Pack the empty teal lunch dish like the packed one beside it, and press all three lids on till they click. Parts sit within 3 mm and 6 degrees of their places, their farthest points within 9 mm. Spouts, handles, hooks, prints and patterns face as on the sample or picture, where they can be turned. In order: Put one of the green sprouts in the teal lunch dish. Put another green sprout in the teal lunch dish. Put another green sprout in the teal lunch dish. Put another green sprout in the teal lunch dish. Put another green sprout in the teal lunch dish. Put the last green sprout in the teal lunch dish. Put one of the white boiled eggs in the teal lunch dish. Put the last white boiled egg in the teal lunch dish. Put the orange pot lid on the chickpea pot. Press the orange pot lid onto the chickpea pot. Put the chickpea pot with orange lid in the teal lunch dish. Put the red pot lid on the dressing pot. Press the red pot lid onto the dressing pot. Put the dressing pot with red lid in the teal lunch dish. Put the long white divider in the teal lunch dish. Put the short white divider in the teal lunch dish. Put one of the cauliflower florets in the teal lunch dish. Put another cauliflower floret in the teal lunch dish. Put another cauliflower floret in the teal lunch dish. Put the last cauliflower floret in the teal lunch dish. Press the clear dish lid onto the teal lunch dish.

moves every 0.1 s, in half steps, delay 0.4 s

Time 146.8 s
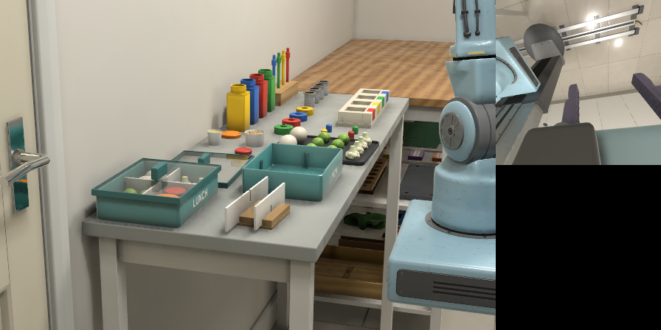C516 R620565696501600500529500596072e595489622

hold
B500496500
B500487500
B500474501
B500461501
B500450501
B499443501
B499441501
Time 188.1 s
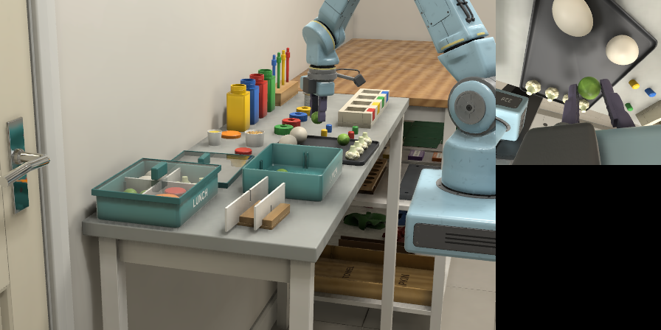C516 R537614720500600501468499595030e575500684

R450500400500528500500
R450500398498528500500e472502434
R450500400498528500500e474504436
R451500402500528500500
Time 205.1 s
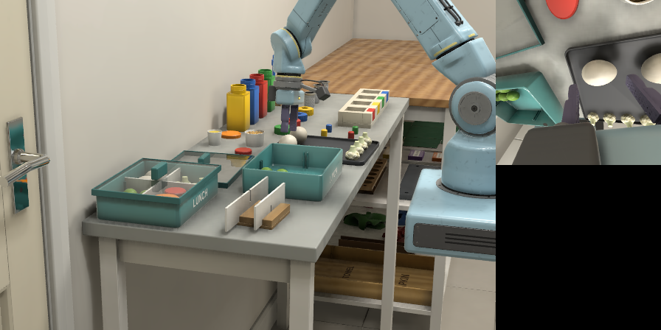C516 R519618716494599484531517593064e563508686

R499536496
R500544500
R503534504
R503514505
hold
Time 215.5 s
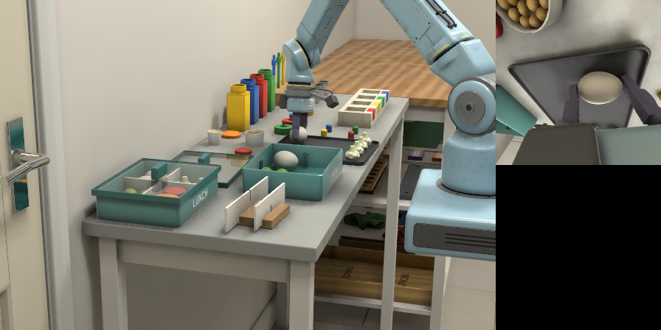C516 R527627737494598484533517593055e564517702

R500474500
R500452498500502500500
R498434490500504500500
R491440467500516500500
R483458440500534500500
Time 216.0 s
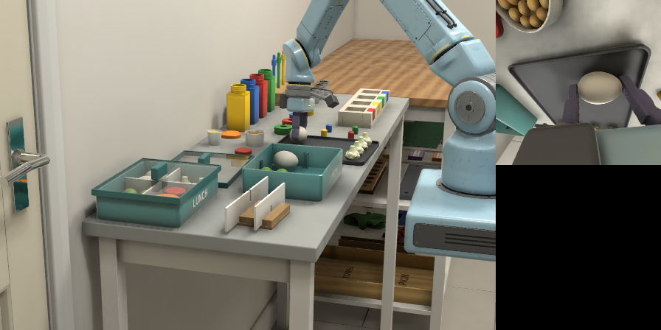C516 R527625737495598484533517593054e564515701

R479480419500552498500
R475492403500566498500
R474500397500572498500
R474500397500574500500
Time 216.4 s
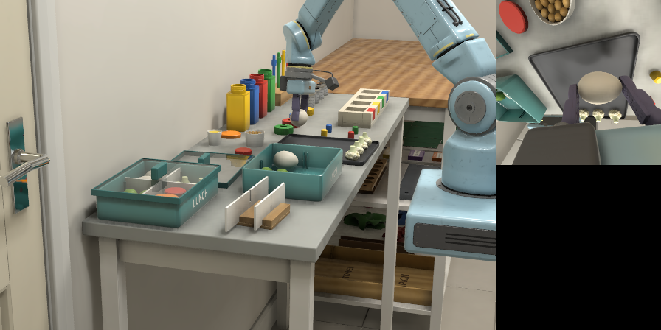C516 R526614732493598484541517590054e568508691

R475500399500574500500
R475500403500570498500
R476500407500568498500
R479500412500564500500
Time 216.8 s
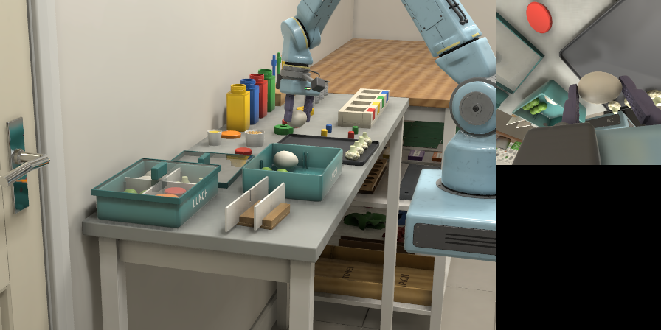C516 R520612709486599491583517554054e566502674

R480502416500560500500
R481502418500560498500e490506404
R484500434500548498500
R491500457500530500500
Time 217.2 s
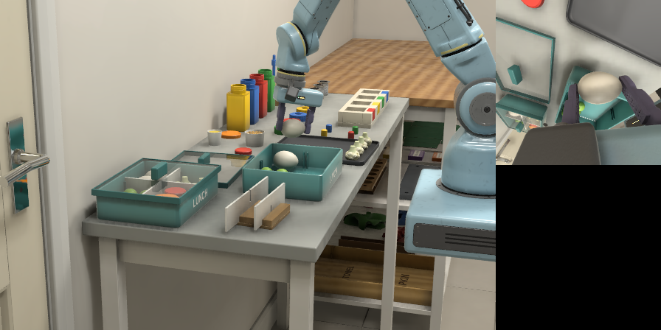C516 R514612688483599499598517506054e565499656

R496500482500514500500
R499500494500504500500
hold
hold
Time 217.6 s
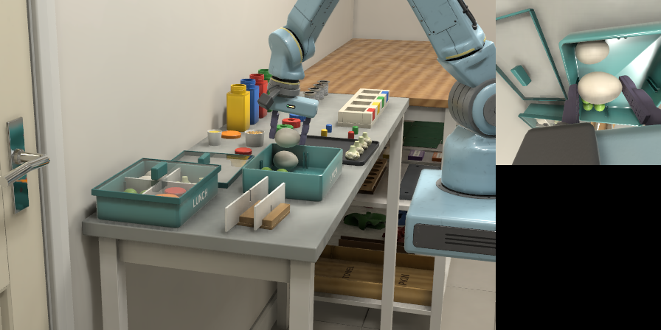C516 R511612675484599504595517474054e563501640

hold
R498506502500500500500
R498514502500502500500
R496530503
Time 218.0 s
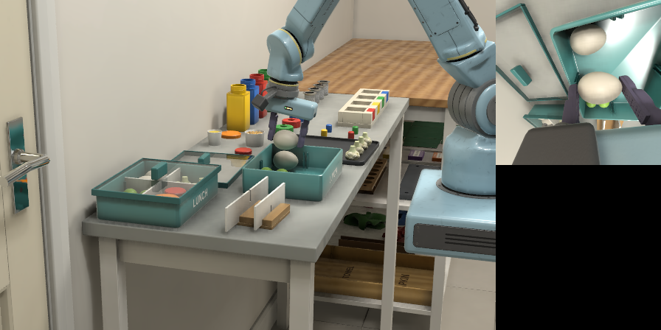C516 R511612674484599505594517471054e563501639

R495544503
R493552504
R494550501
R496536501
R498520500
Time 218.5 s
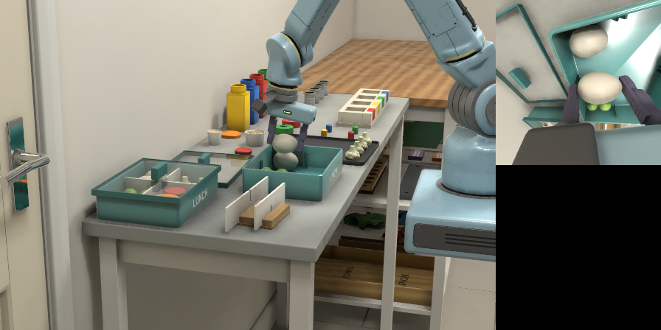C516 R510617674484599505594517470054e558504641

R500508500
R500502500500500500504
hold
hold
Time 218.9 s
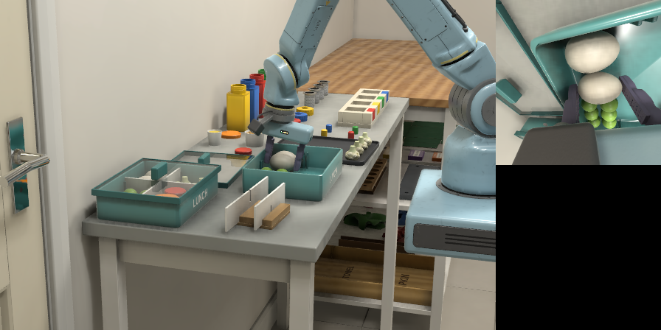C516 R509626675484599505594517470054e552508645

hold
hold
R500492500
R500486500
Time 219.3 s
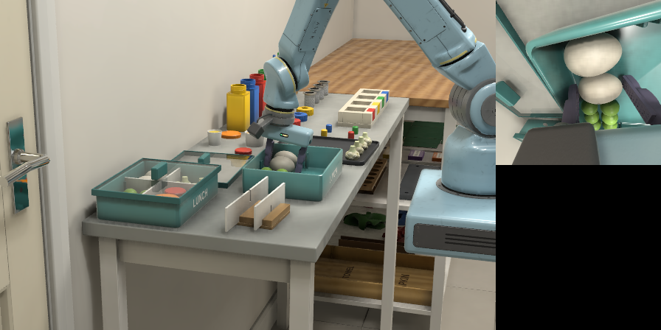C516 R509627675484599505594517470058e552508645

R500482500
R500484500
R500490500
R500496500
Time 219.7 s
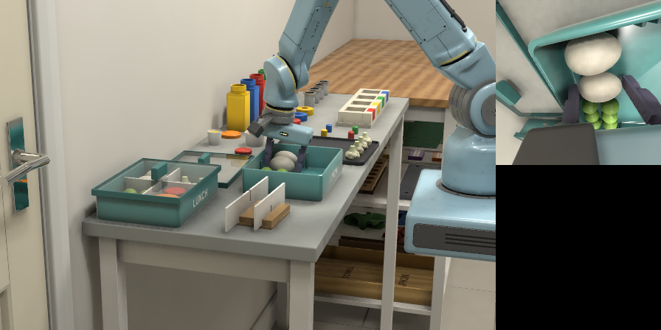C516 R509625675484599505594517470058e553507644

hold
R500500500500500500493
hold
hold
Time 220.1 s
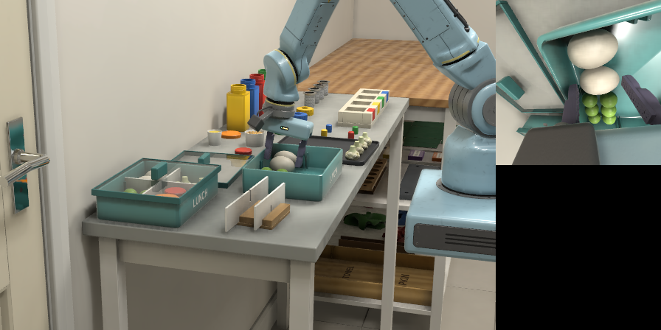C516 R509623675484599505594517470058e555506643

hold
hold
hold
hold
R500500500500500500516
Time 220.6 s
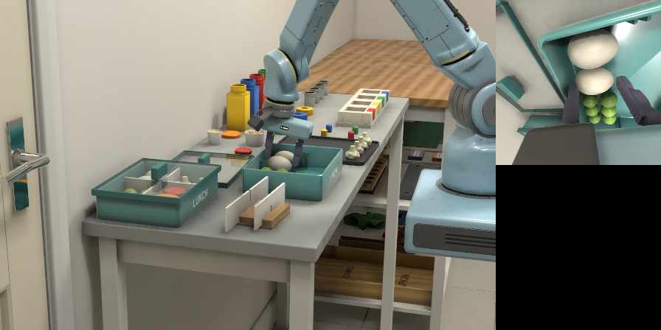C516 R509623675484599505594517470051e555506643

hold
hold
hold
hold
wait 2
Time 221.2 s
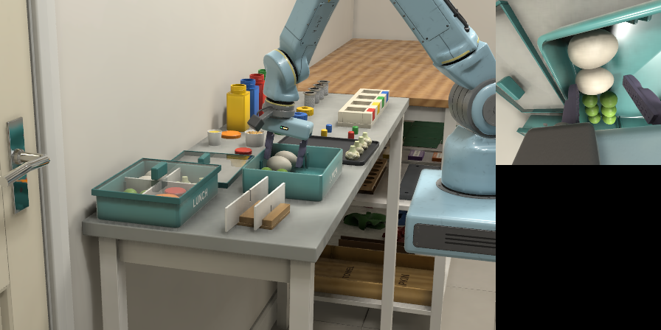C516 R509623675484599505594517470067e555506643

R500504500
R500506500
R504504499
hold
R500498500
R498496500
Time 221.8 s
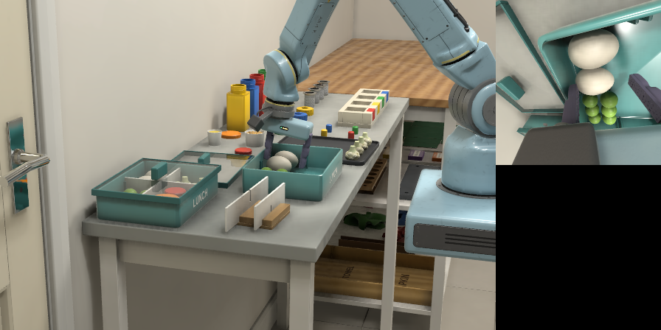C516 R509623675484598505594517470067e554506643

R498496500
hold
hold
hold
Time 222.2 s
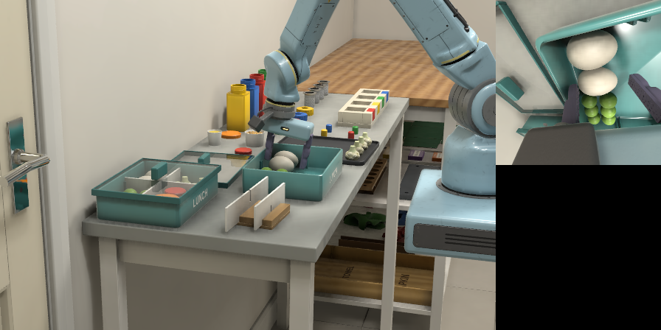C516 R509623675484599505594517470067e555506643

hold
hold
hold
hold
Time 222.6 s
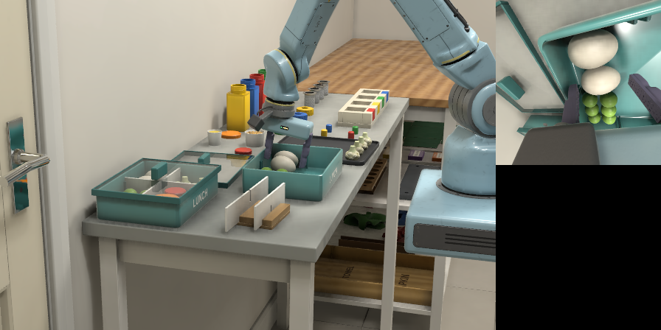C516 R509623675484599505594517470067e555506643

hold
hold
hold
hold
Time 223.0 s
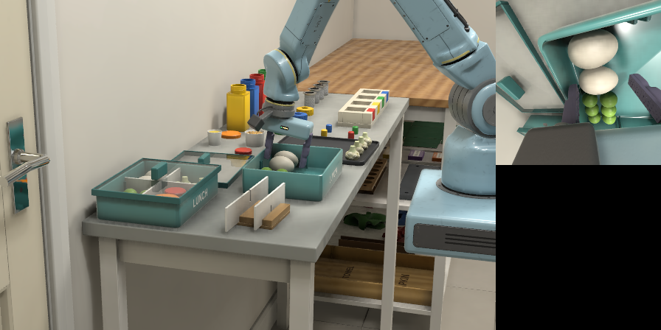C516 R509623675484599505594517470067e555506643

hold
R500500500500500500484
hold
hold
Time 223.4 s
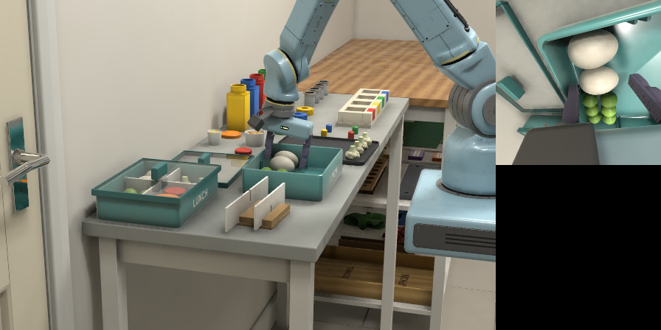C516 R509623675484599505594517470067e555506643

hold
hold
hold
hold
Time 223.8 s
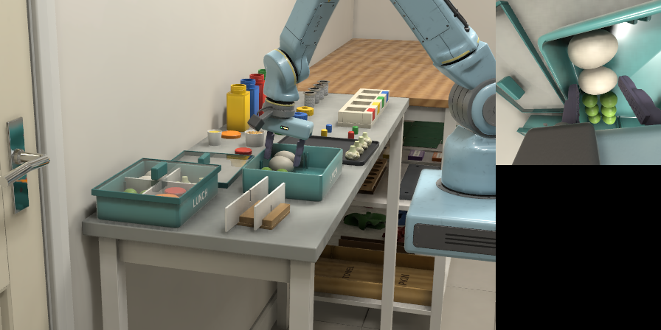C516 R509623675484599505594517470051e555506643

hold
R502490500
R504476499
R501454504
R495440515502498500500
R484454542506492501500
R476478569512486499512
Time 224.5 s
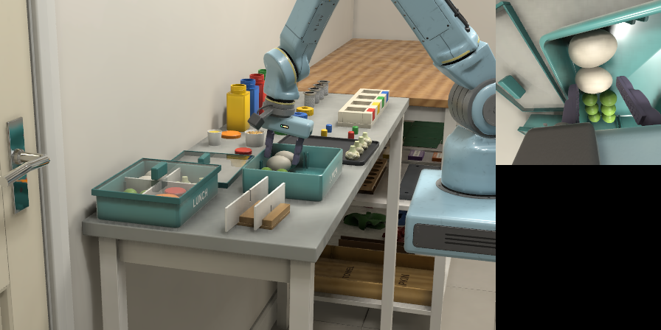C516 R510619675484599505594517470051e557505642

R466494591514480499500
R462498602514474499500
R462500608514474499500
R462500608514474499500
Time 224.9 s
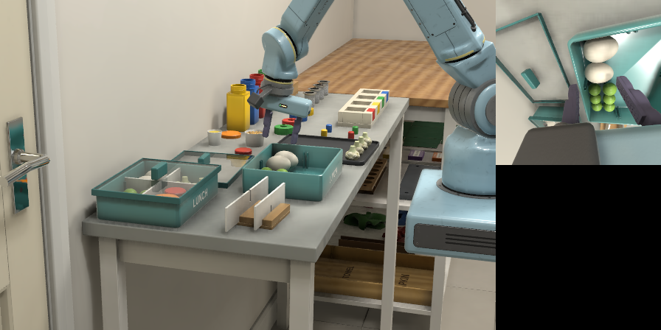C516 R506611686484598510596518478056e559503642

R463500606516474497500
R461500606516474497500
R461500606516476497500
R462500608515476495500
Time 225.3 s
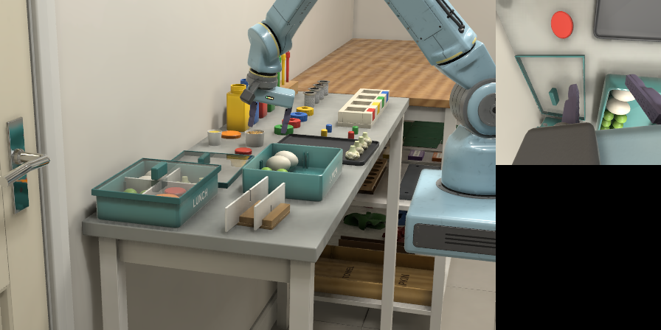C516 R499611706483597516598518497063e552508654

R461500606515474493500
R461500606515474493500
R463500608515476495500
R466502601515478495500
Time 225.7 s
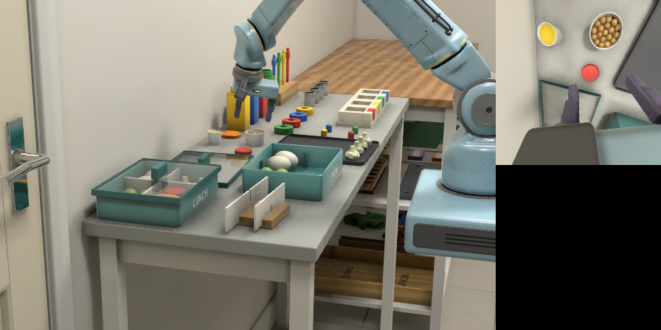C516 R490610730483596524598513518063e545516667

R470508582513482493500
R478516560511486496500
R488524531508494498500
R497528513504498499500
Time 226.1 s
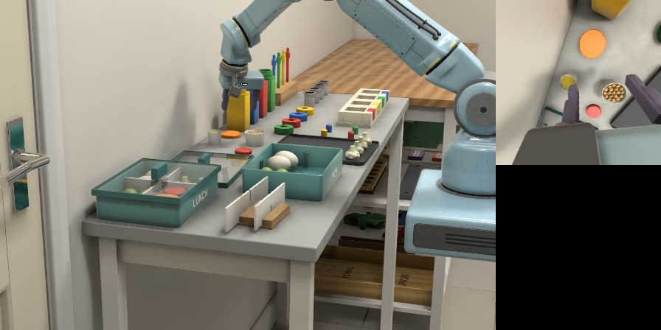C516 R482611755483593532592503538063e539528681

R498530500
R500528498
R500524498
R500516498
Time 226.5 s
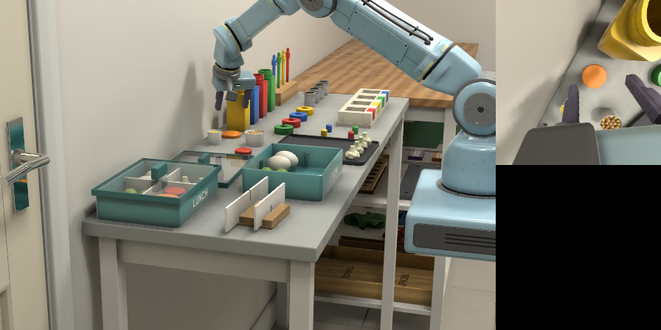C516 R480615761484592535590500543063e536535687

R500508500
hold
hold
R498512498
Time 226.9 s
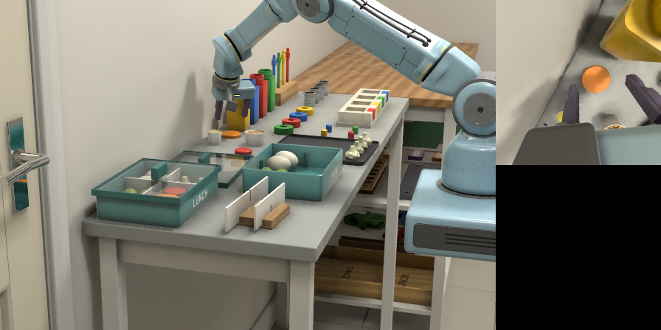C516 R480621761484592535590500543063e535537687

R497528496
R497546496
R500552500
R505536503
R509514504
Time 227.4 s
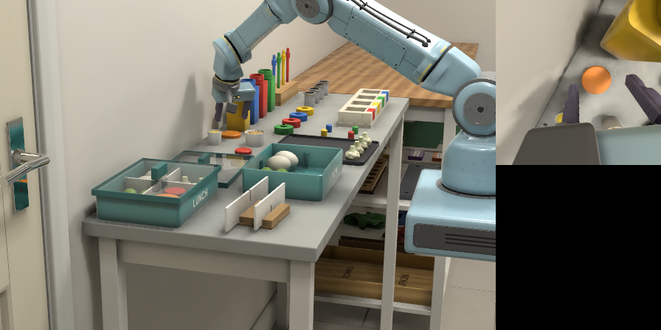C516 R479622761484592535590500543063e534539688

R507500503500500502500
hold
hold
R500500498500500500487
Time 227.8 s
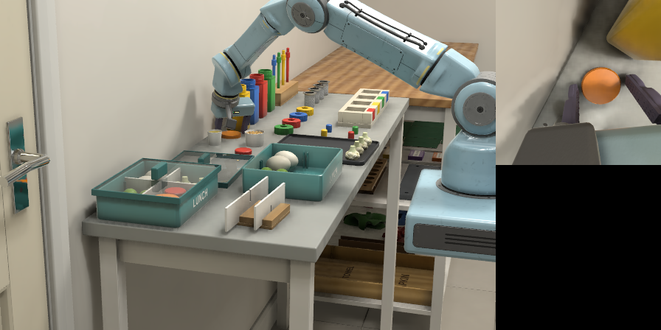C516 R480631761484592535590500543063e533542689

hold
R500500500
hold
hold
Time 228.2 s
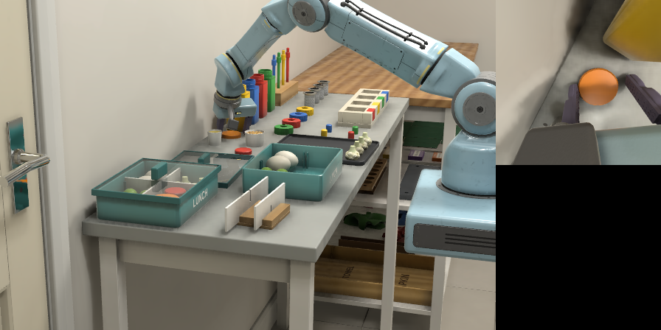C516 R480631761483592535590500543063e533542689

hold
R500492500
R500478500
R502454498
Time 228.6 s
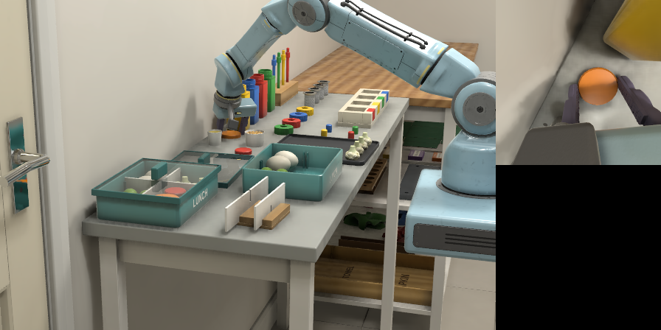C516 R480631761483592535590500543053e533542689

R505438493500498500500
R517444474500492500500
R531464455500486500500
R543482434500476500500
R549496422500470500500
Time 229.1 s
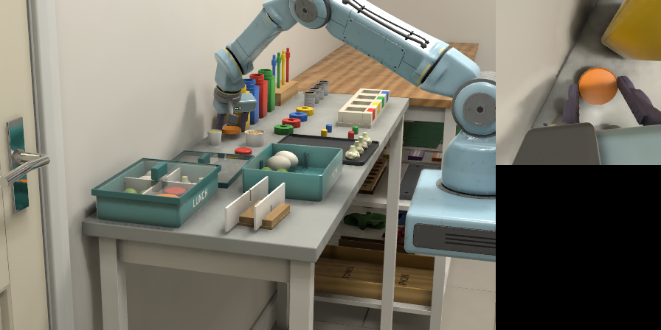C516 R480624761483592535590500543053e536537687

R549504424500470500500
R543510434500474500500
R530512457500482500500
R515512476500490498500
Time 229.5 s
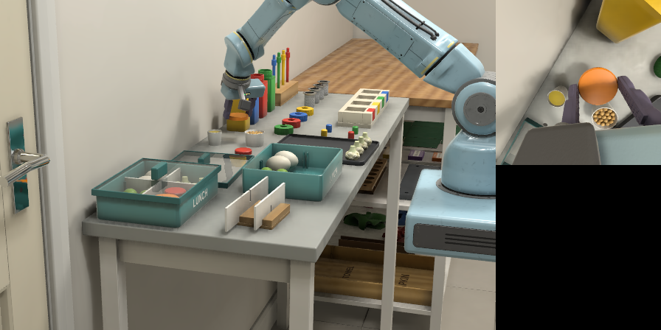C516 R489617747477592532582501557053e545522682

hold
R502502498
hold
hold
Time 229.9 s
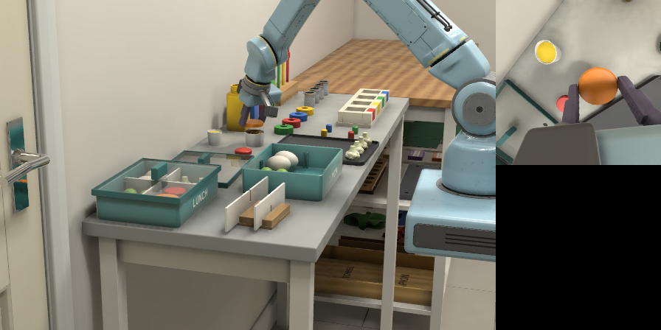C516 R496619738473592529573500568053e551515682

hold
R500502502
R502508502
R502514500
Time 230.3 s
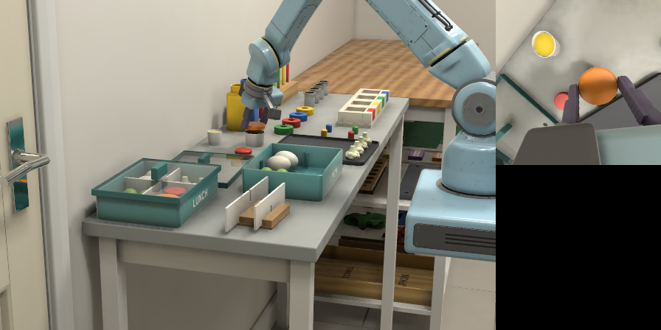C516 R496620737473592528573500569053e551515682

R500516500
R500518500
R500516502
R500510500
R500508500
